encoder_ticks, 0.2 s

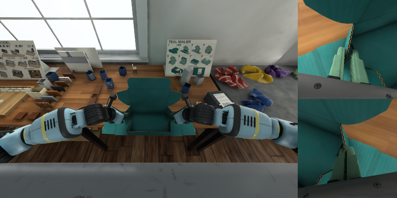R joints 78 51 -83 123 36 -57 47, 470 -141 860, 50 34 -79, 55 -83 -1, 2. L joints 67 49 -70 122 36 -61 40, 472 139 859, 50 -35 -79, -55 -83 1, 12. Torso joints 451. Base. Head 0 50. Camera 164 0 1361, 64 0 -77, 0 -100 0
2938,2633,1102,3448,2459,1405,2588,2,2814,2610,1249,3442,2463,1357,2503,12,451,0,0,2048,2048,2617

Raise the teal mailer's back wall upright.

2946,2641,1096,3442,2483,1426,2553,0,2821,2620,1244,3436,2484,1378,2471,28,451,0,0,2048,2048,2616
